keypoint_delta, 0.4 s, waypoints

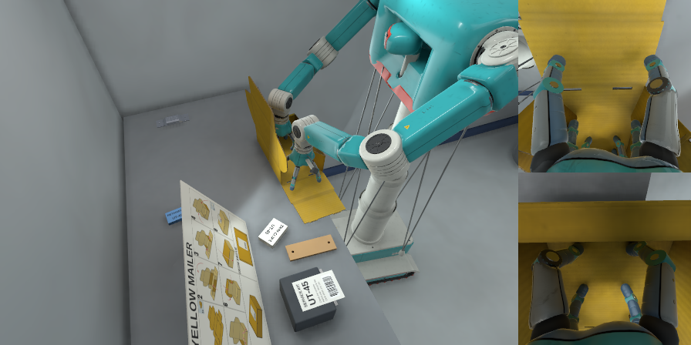R 38 876 911, 1 100 0, 90 -1 -43, 79, tips 0 -46 123, 47 0 123, 0 46 123, -46 0 123. L 96 856 741, -6 100 2, -42 0 -91, 126, tips 0 73 123, 73 0 123, 0 -73 123, -74 0 123. Base. Camera 891, -4 75 66, 100 6 0

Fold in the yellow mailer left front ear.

R501513502500501497500500497t500500500i491500501m500500499r494500500 L508501483504501510495500491t500490500i490500500m500510500r511500500 B500500500
